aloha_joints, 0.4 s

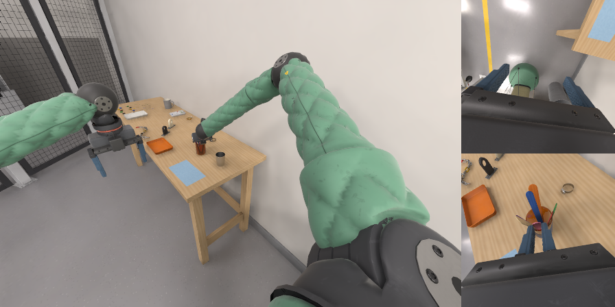R joints -65 138 27 84 44 -31 103, 999 -543 124, 71 -27 -66, -36 -93 0, 15. L joints 87 19 -76 102 90 -103 83, 705 -93 318, 0 0 -100, 0 -100 0, 110. Torso joints 736. Camera 135 -62 664, 64 -54 -55, -64 -77 0
[1.519, 0.337, -1.322, 1.788, 1.563, -1.806, 1.444, 1.00, -1.138, 2.409, 0.474, 1.467, 0.768, -0.545, 1.805, 0.13, 0.736]

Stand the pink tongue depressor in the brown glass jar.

[1.520, 0.336, -1.321, 1.788, 1.564, -1.807, 1.445, 1.00, -1.132, 2.464, 0.396, 1.442, 0.804, -0.489, 1.847, 0.00, 0.735]
